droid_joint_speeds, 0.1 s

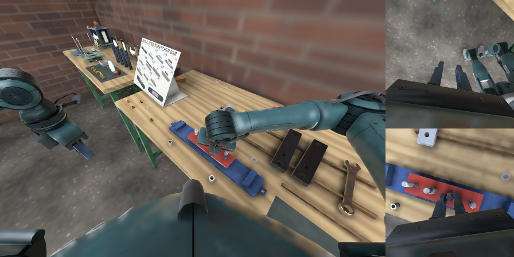R joints 85 29 -96 124 -122 95 -68, 402 -84 60, 41 -11 -91, -27 -96 0, 18. L joints 97 82 -91 129 95 -94 20, 330 330 127, 0 0 -100, -45 -89 -1, 29. Torso joints 378. Base. Head 0 46. Camera 110 0 457, 70 0 -72, 0 -100 0

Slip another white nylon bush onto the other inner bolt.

[-0.06, -0.01, -0.06, -0.02, -0.08, -0.04, 0.02, 1.00, 0.00, 0.00, 0.00, 0.00, 0.00, 0.00, 0.00, 0.73, 0.000, 0.000, 0.000, 0.00, 0.00, 0.00]
